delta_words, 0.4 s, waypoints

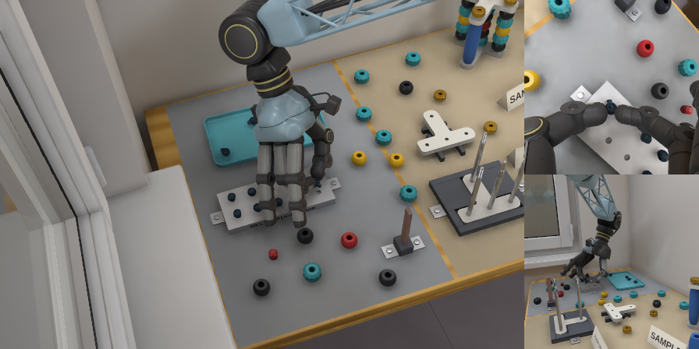R 20 893 687, 31 87 -39, -52 -19 -83, 7, tips 0 -17 159, 30 101 174, 0 14 160, -30 101 174. Base. Camera 1715, -6 78 62, 100 8 0

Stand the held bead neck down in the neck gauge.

R left 22 up 24 away 4 tipaway 8 cw 26 tipleft 6 close 7t500508495i500495502m500488494r500496502 B500500500
